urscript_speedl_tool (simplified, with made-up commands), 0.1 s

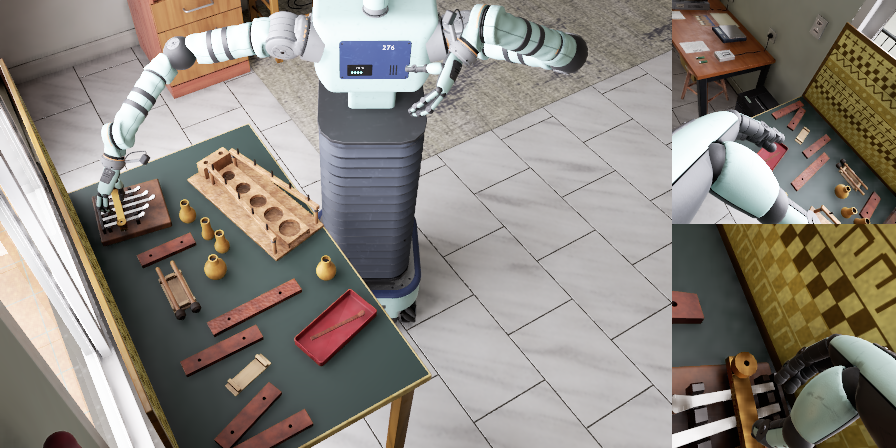R -633 1439 1229, 0 100 1, -49 1 -87, 37, tips 12 15 104, 18 64 105, 3 65 105. L 151 950 1126, -86 49 16, -6 -40 91, 81, tips 13 10 103, 18 -89 104, 3 -89 105. Base. Camera 1535, -1 78 62, 100 1 0

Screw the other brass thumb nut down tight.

right: speedl(in_tool([0.072, 0.090, 0.002, 0.02, 0.00, -1.44]), a=5)
right: rq_move(136)
right: set_thumb([0.000, 0.000, 0.000])
right: set_index([0.000, 0.000, 0.000])
right: set_middle([0.000, 0.000, 0.000])
left: speedl(in_tool([0.000, 0.000, 0.000, 0.00, 0.00, 0.00]), a=5)
left: rq_move(0)
left: set_thumb([0.000, 0.000, 0.000])
left: set_index([0.000, 0.000, 0.000])
left: set_middle([0.000, 0.000, 0.000])
set_base([0.000, 0.000, 0.00])
